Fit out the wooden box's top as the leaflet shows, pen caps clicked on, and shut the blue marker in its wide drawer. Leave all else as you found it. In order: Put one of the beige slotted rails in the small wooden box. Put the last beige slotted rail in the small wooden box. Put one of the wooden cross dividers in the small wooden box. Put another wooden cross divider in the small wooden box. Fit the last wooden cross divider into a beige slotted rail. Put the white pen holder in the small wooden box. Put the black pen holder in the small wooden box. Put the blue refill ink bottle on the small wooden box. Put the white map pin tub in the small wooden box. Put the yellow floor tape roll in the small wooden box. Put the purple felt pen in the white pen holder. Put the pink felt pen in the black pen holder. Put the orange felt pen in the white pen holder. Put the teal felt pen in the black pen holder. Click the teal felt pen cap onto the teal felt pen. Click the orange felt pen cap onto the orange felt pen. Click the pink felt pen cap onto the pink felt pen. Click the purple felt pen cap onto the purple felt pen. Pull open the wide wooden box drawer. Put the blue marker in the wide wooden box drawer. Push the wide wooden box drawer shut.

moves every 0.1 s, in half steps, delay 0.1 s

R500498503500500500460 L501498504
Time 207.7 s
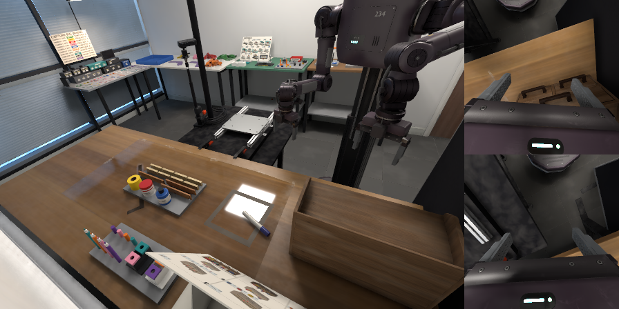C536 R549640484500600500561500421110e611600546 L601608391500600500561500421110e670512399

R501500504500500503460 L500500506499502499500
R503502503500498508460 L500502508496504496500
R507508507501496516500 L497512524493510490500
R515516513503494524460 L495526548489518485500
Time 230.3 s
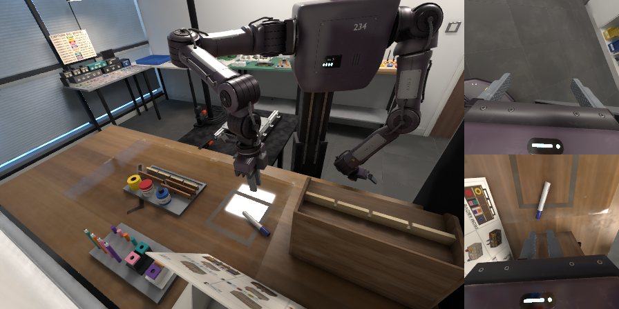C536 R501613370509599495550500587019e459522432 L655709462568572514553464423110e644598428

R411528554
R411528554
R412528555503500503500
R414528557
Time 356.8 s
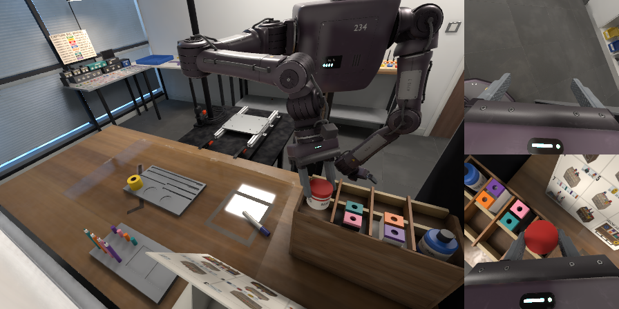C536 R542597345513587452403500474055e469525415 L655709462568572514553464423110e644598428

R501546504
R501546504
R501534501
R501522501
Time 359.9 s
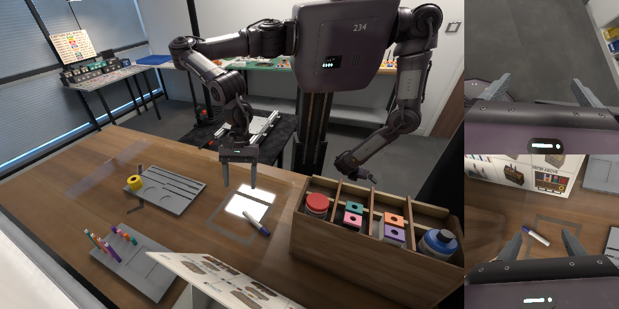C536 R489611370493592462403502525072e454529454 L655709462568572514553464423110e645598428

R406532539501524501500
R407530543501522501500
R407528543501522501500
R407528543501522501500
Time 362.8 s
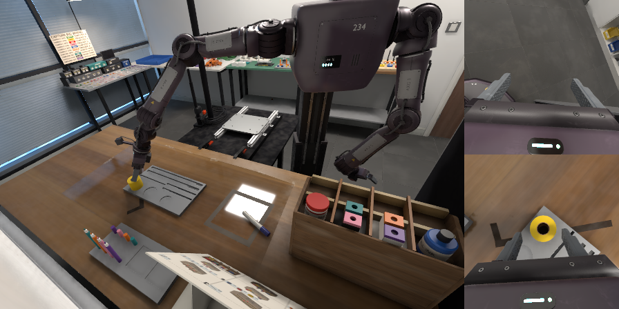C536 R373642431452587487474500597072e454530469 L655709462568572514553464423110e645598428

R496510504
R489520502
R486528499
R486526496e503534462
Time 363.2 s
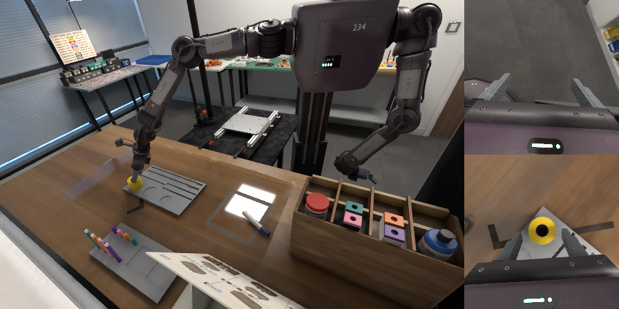C536 R371645432452587487474500597072e453531465 L655709462568572514553464423110e645598428

R490520498
R497512503
R500504500499498501500
hold
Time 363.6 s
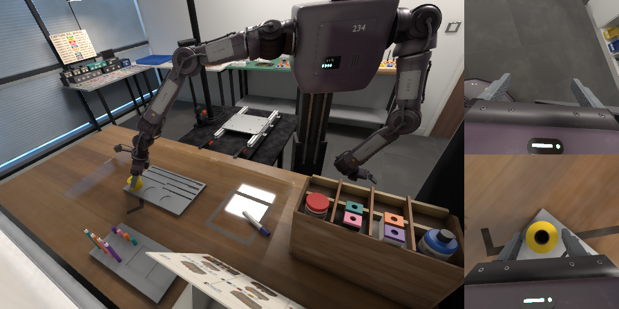C536 R368651431452587487474500597072e454537459 L655709462568572514553464423110e645599428

R503498503500500500500
hold
R501496501500500500460
R501496501500500500460
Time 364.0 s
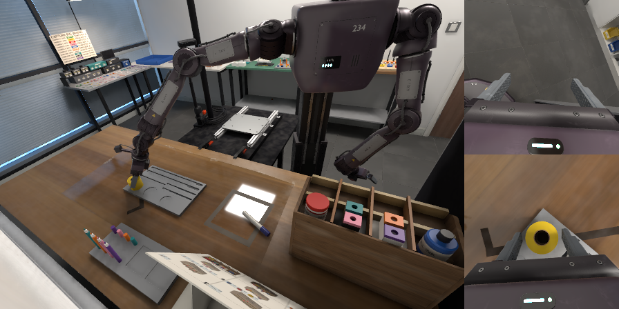C536 R368651431452587487474500596072e454538458 L655709462568572514553464423110e645599428

R503496503500500500460
hold
R504496502499500501460
R504496502499500501460
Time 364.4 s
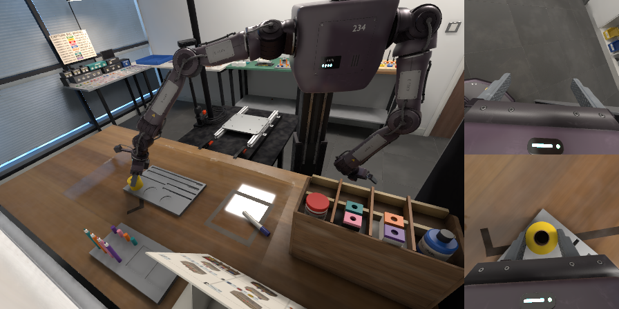C536 R368651431452587487474500596054e454538458 L655709462568572514553464423110e645599428

R503496500500500500490
R503496500500500500490
R503496500500500500490
R503496503
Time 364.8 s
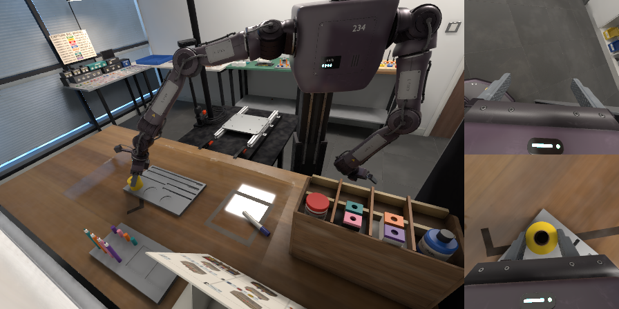C536 R368651431452587487474500596054e454538458 L655709462568572514553464423110e645599428

hold
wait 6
R504494502
hold
hold
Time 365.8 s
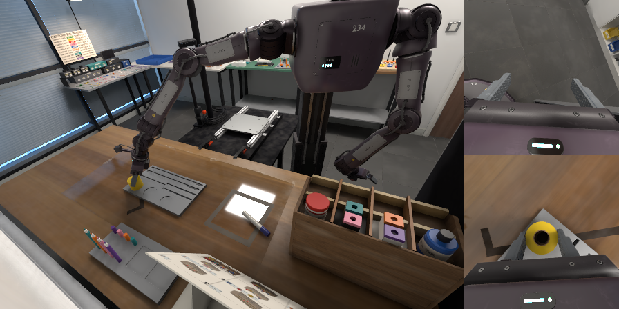C536 R368651431452587487474500596054e454537458 L655709462568572514553464423110e645599428

hold
R504484502
R504468499
R512448489501494499500
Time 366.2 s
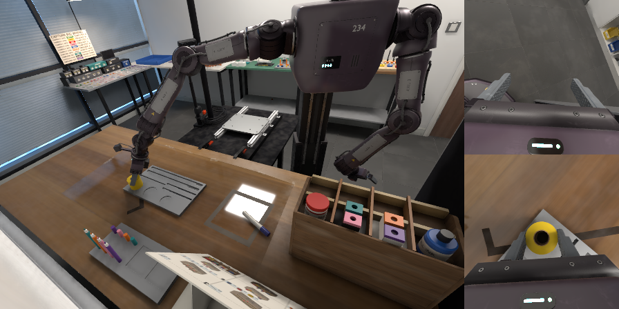C536 R368649431452587487474500596054e454536459 L655709462568572514553464423110e645599428

R524436479504484496500
R547446457505478493500
R570464434505476493500
R579474423506474495500
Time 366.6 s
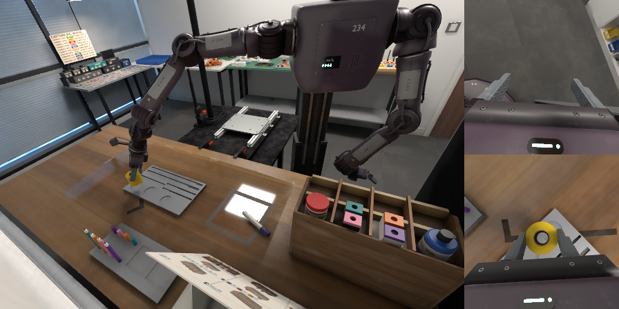C536 R376638423457589484462498592054e454529469 L655709462568572514553464423110e645599428

R583478425505476493500
R584480429503478494500
R585480434502478496500
R588480437502478496500
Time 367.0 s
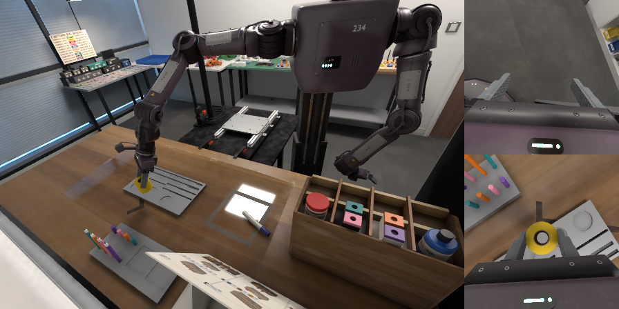C536 R394634406463591480446497584054e454527472 L655709462568572514553464423110e645599428

R591478439502478496500
R592478441502478496500
R594478442502480496500
R595476444502480496500
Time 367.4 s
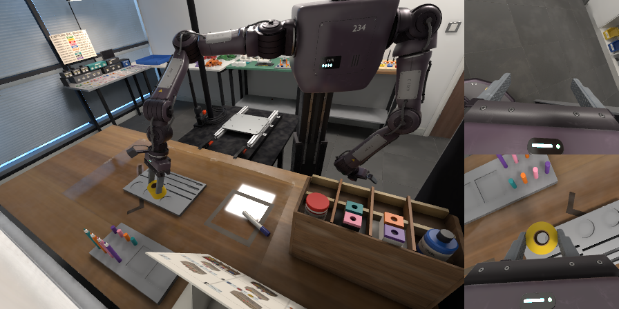C536 R414629393470592475432498573054e454527472 L655709462568572514553464423110e645599428

R596474448502478496500
R599472451500478497500
R599472454500480497500
R598470457500480497500
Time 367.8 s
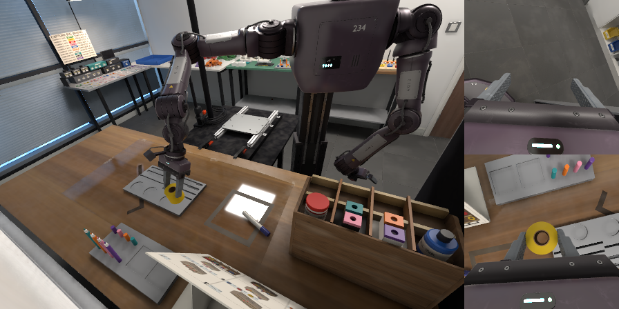C536 R435624381476593472421499561054e454527469 L655709462568572514553464423110e645599428

R600468458499478499500
R601468463499478499500
R601468465499480499500
R601466468499480499500
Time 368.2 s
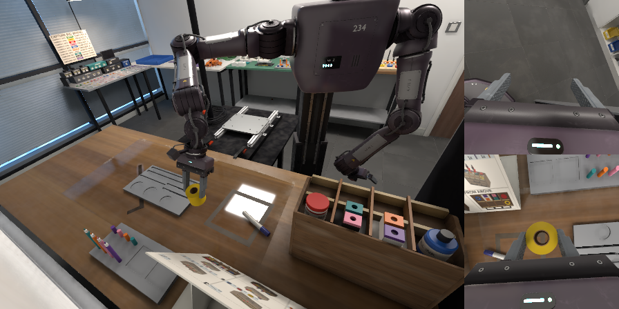C536 R457617372482593468412500548054e453528464 L655709462568572514553464423110e645599428

R603466471499480499500e501502456
R605464473499478499500e501498453
R603464477499478499500e503496449
R604464481497480497500
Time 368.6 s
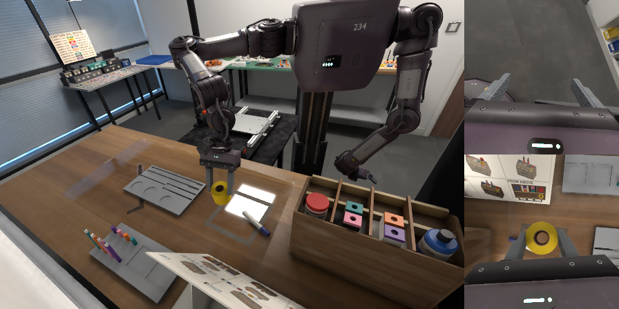C536 R479610365489593464406501533054e454529455 L655709462568572514553464423110e644598428

R606460483496480498500
R604462487497478500500
R605462488497478500500
R605462491494478500500
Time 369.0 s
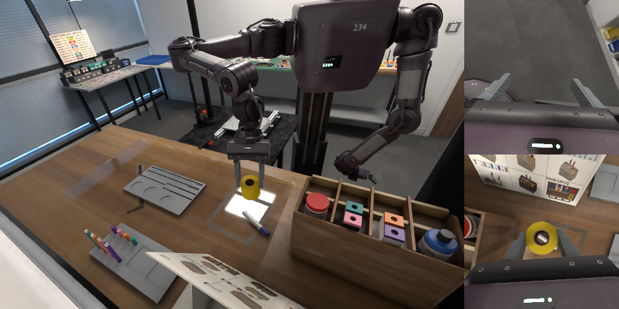C536 R502602361496592461402503517054e455529444 L655709462568572514553464423110e644598428

R606462495494478500500
R608462500494478500500e526486428
R607464503496478501500e535468428 Le501500499
R609466504494476503500e542456427
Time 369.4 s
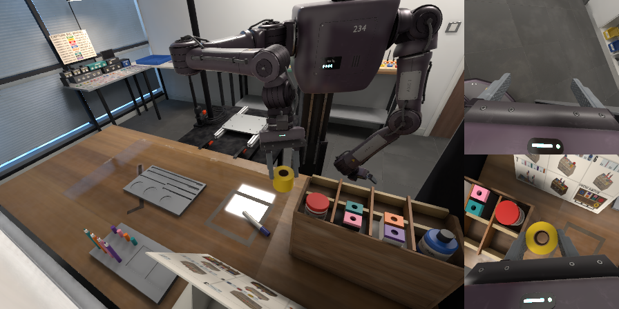C536 R525594360502590457400503500054e460527429 L655709462568572514553464423110e645599428

R609474510493476501500e544462433
R598494516492474500500e543488443
R584510516490474501500e535502455
R552522510493480501500
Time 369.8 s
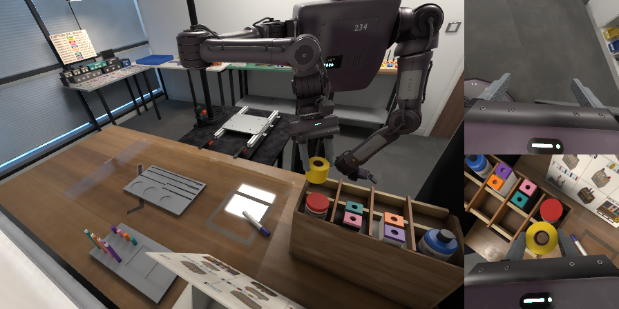C536 R547591362510588453402501481054e470520415 L655709462568572514553464423110e645598428

R521524505496488501500
R506514503
hold
hold
